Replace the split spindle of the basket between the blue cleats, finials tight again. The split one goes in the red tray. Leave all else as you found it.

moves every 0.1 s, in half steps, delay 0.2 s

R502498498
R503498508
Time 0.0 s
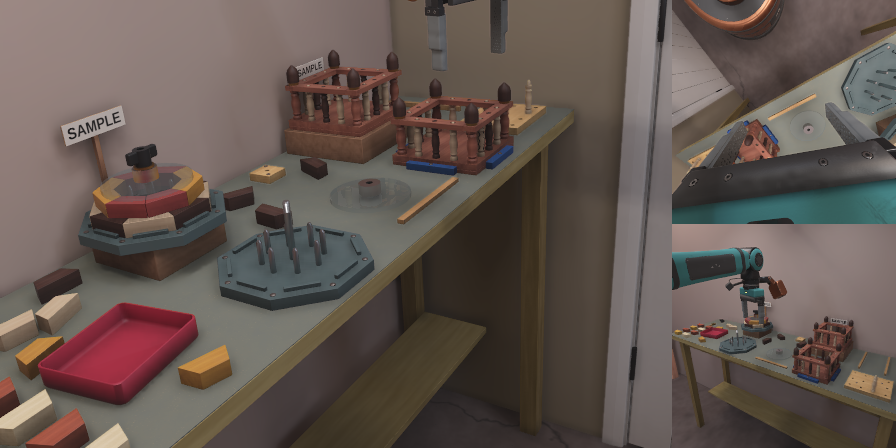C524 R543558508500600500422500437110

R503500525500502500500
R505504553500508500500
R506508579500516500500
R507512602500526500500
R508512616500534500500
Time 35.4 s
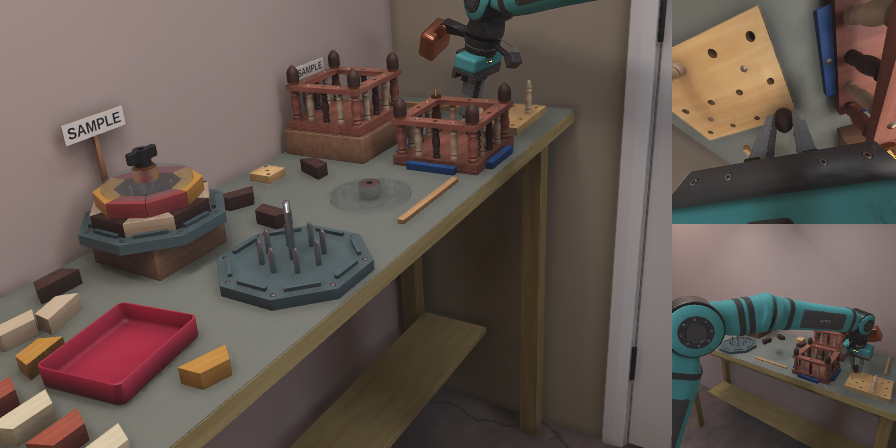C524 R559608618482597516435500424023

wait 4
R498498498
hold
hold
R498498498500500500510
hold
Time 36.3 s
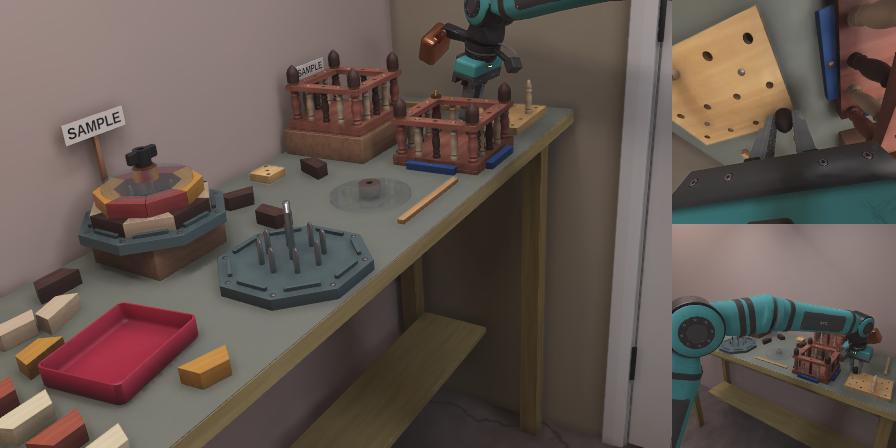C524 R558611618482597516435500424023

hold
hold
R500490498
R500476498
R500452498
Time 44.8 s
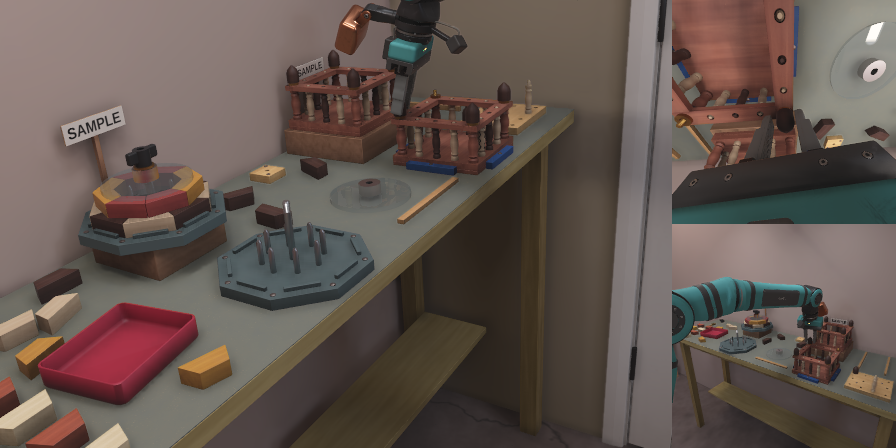C524 R521591573479597511453500412030

R502496498502618500500
R502498500500618500500
R502498500500622500500
R502498500500626500500
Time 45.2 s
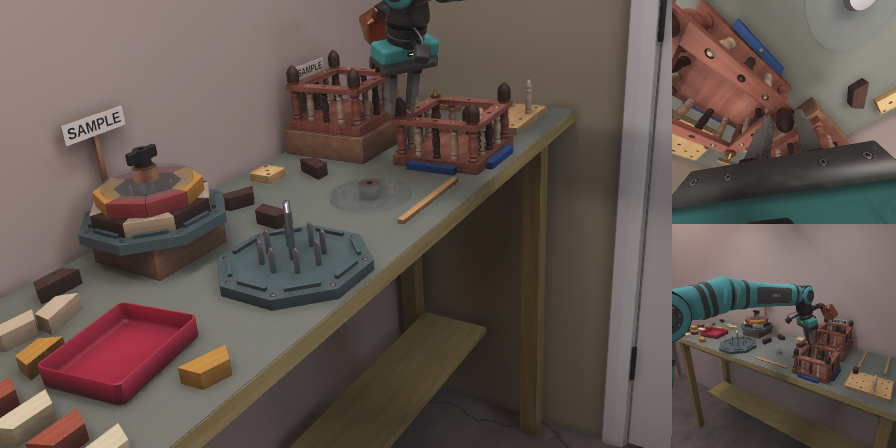C524 R521591573491597523407500464030

R502498498500630498500
R504496499500632498500
R504498499500634498500
R504498499500636500500
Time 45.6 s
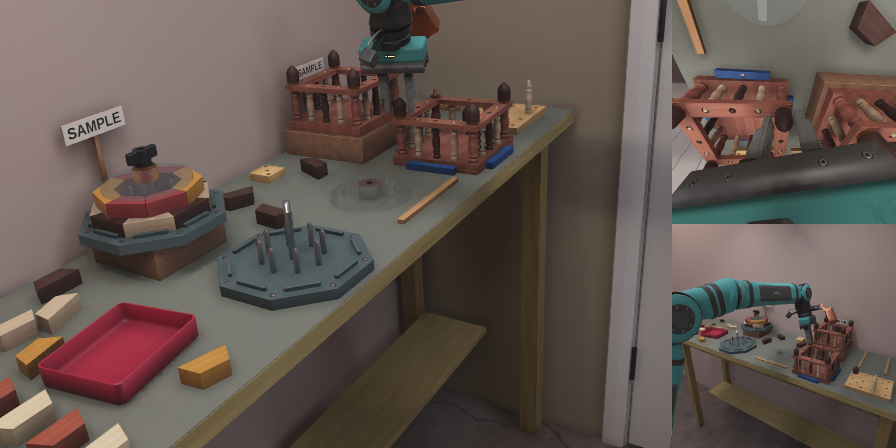C524 R521591573509597522408500539030

R502498498498618500500
R502498498498574500500
hold
hold
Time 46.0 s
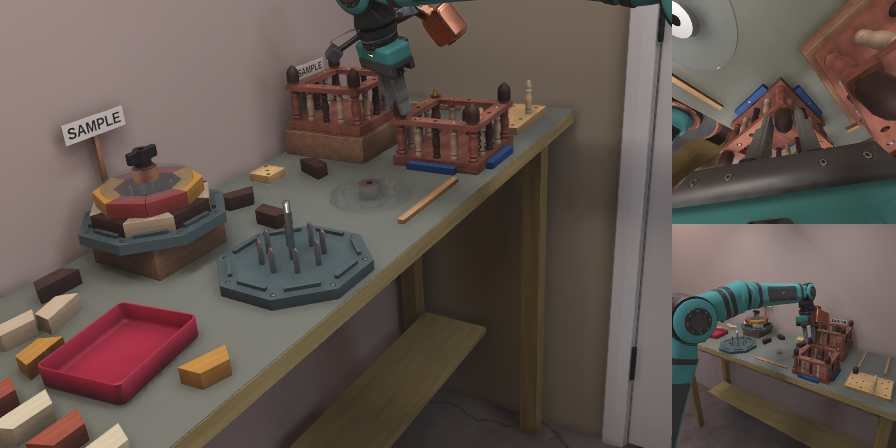C524 R521591573522597510460499592030

hold
R502498498500500500500
hold
hold
R502498500500452500470
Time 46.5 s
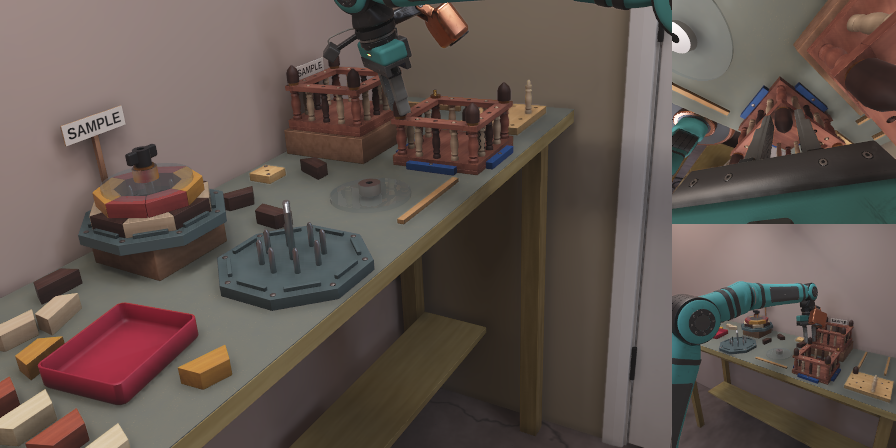C524 R522591573523597508467500594030

R502498500500406500500
R502496500500370500500
R502496498500364500500
R502496500500366500500
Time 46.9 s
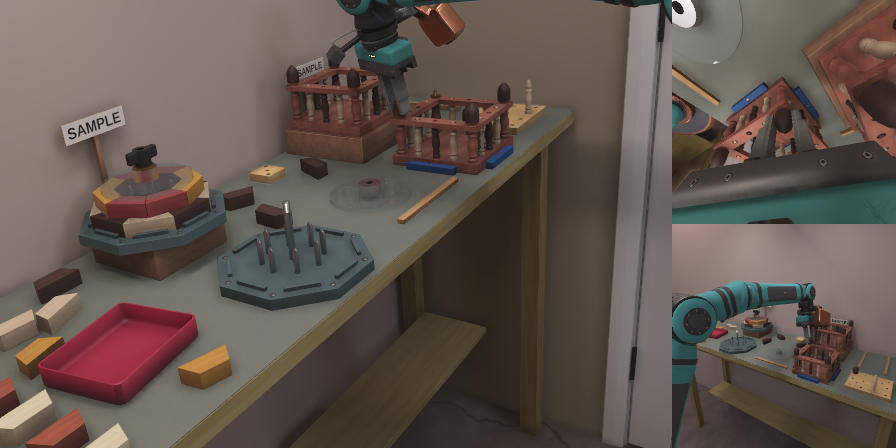C524 R521592573519597515438500579023

R502496500502368500500
R502496500502372500500
R502496498502376500500
R502496498500380500500
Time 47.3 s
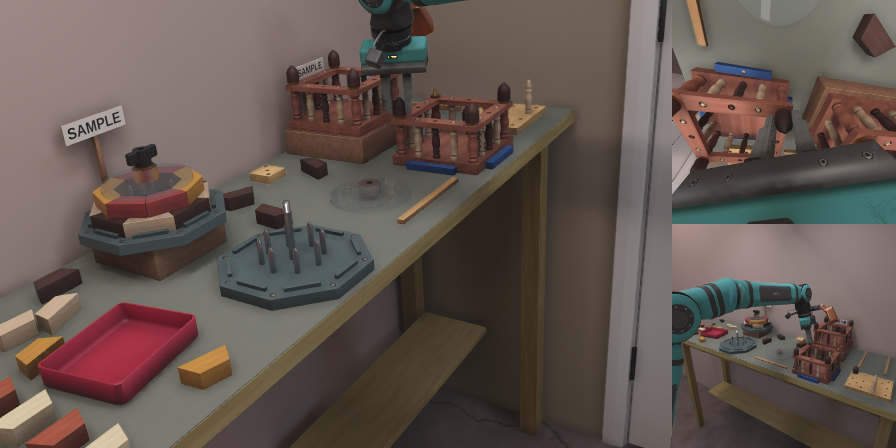C524 R521592573503597524401500510023

R502496498500380502500
R502496498500380502500
R502496498500380502500
R504496499500382502500
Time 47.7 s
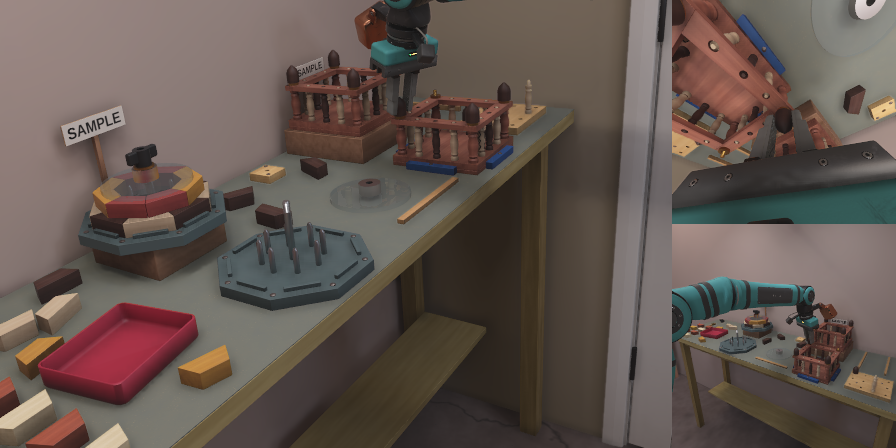C524 R521592573486597519419500441023

R504496499500382500500
R504496499500380500500
R504496499500378500500
R504496499500376500500
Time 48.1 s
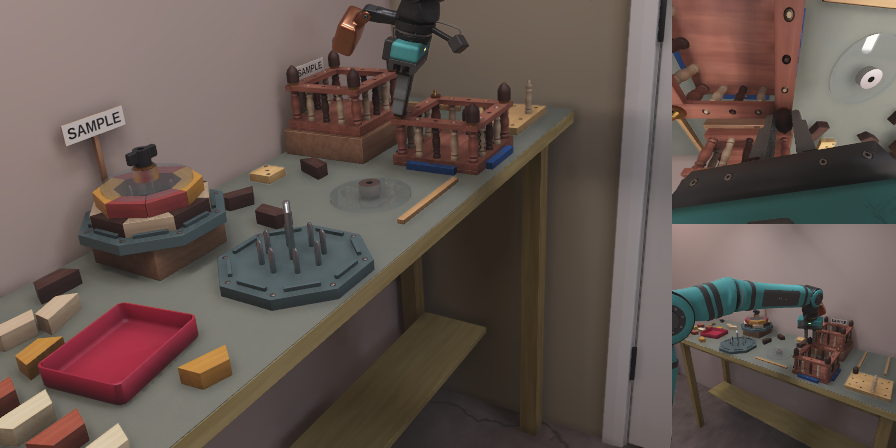C524 R521591573476597505478500402023

R504496499500372500500
R504496499500366500500
R504496499500362500500
R504496499500360500500
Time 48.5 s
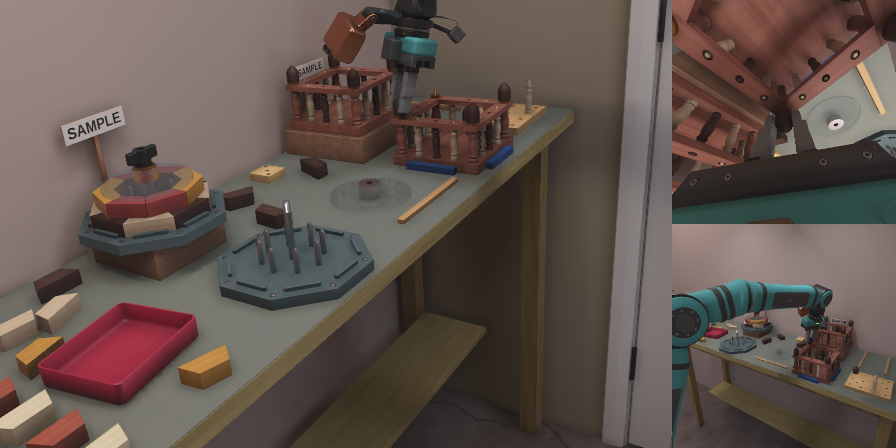C524 R521591573479597488551500414023

R504496499498356500500
R504496500498368500500
R504496500498410500500
hold
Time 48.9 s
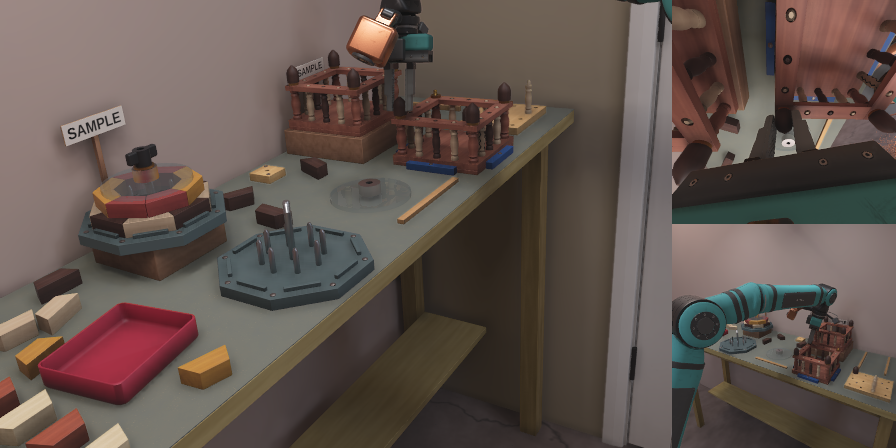C524 R521591572495597477598500481023

hold
hold
R502496498500550500510
R502496500500600500508
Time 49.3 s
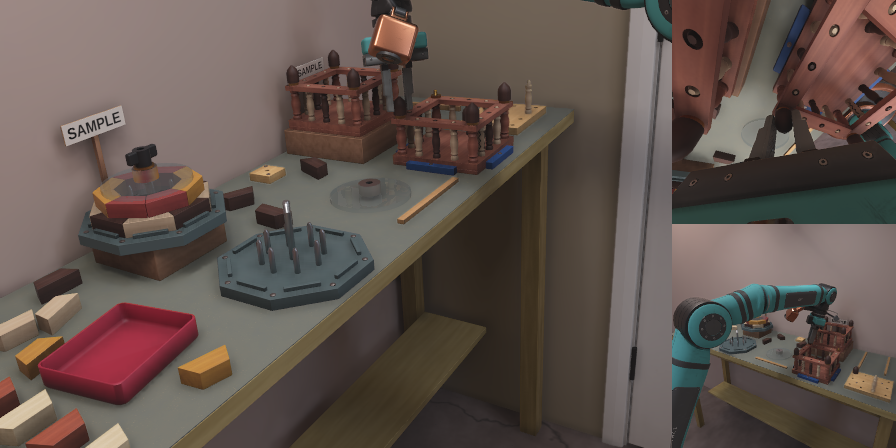C524 R521591573502597476600501510023

R502496498500636500500
R502496500500642500500
R500498500500640500500
R500498500500638502500
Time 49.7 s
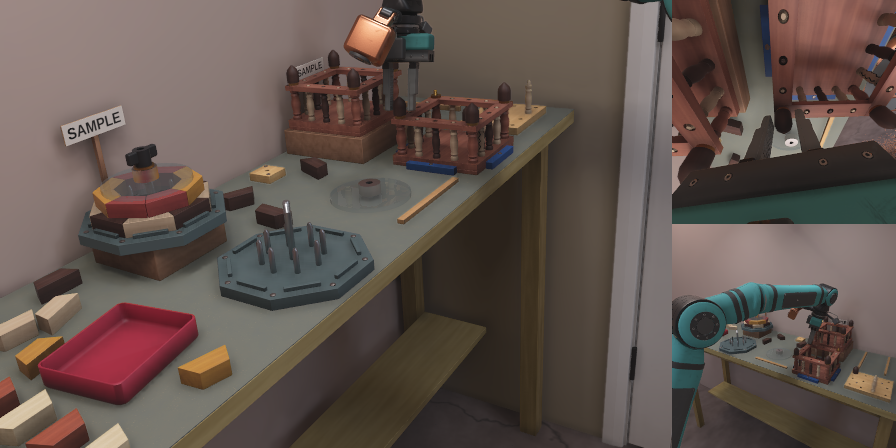C524 R521591573489597478590500455031

R500498500500636502500
R500496498502634502500
R500496498502630500500
R500496498502624500500
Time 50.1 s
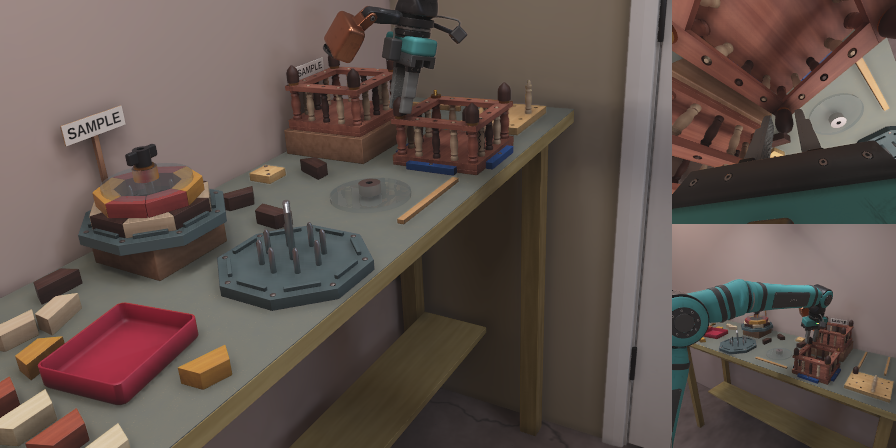C524 R521591573477597493528499404031

R502498500502620500500
R502496500502618502500
R502498500502618500500
R502496500502618500500
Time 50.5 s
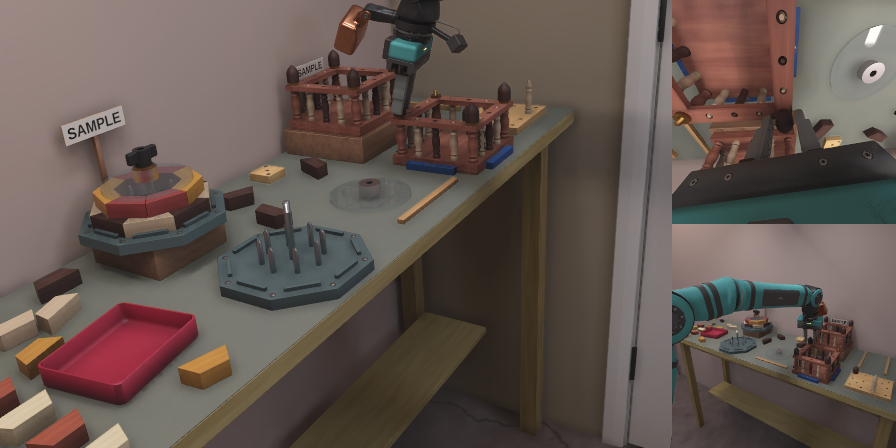C524 R521591573479597511455500411031

R502496500502618500500
R502496498502618500500
R502498498500622500500
R502498498500624500500
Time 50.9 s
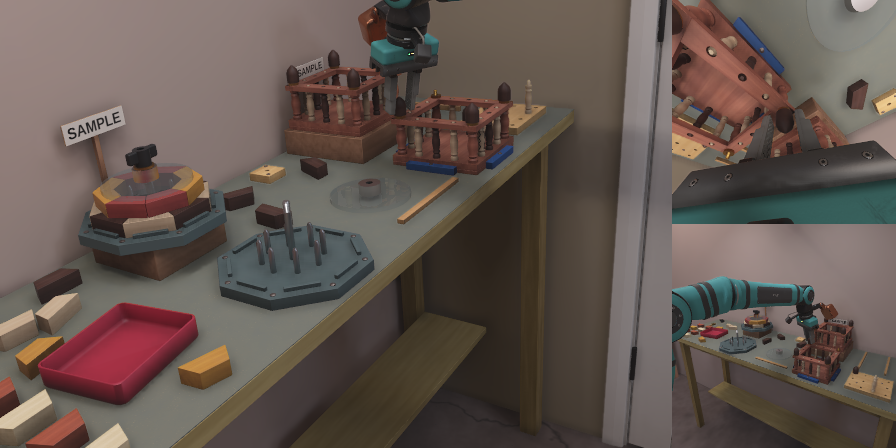C524 R521591573489597521411500454031

R502500500500628500500
R502496498500632500500
R504498499498634498500
R504498499498638498500
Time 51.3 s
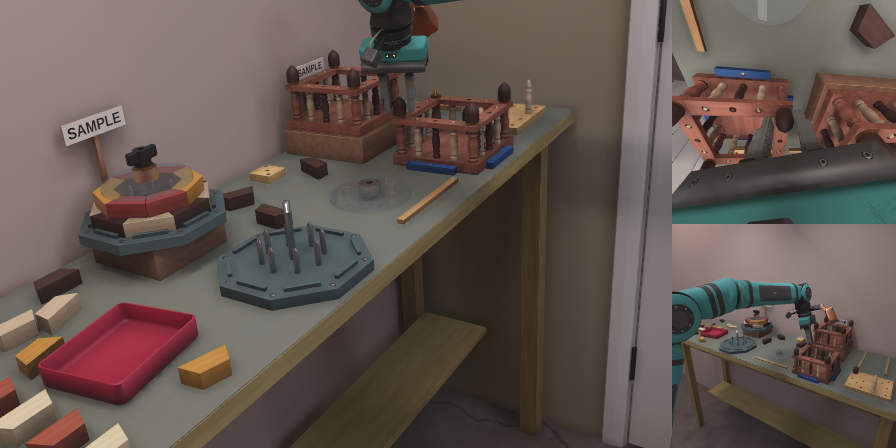C524 R521591573508597523407499536031

R504498499498622498500
R502498498498580500500
hold
hold
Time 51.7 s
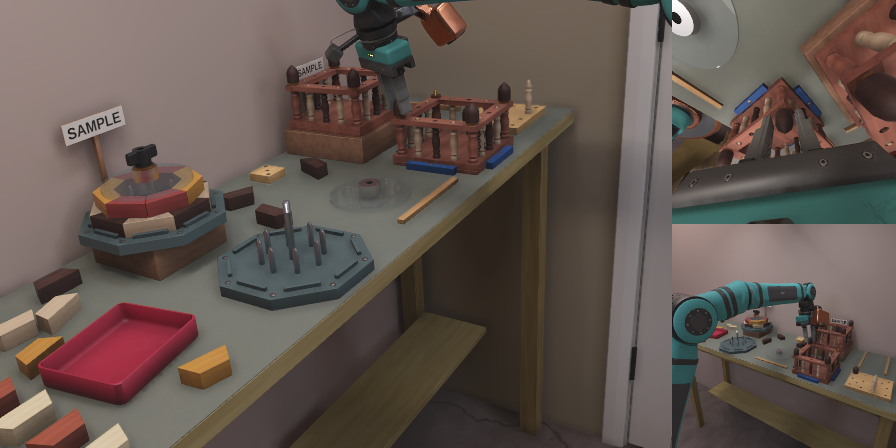C524 R521591573522597510459499591031

R502498498500500500500
hold
hold
R502496500500452500469
R502498500500406500500
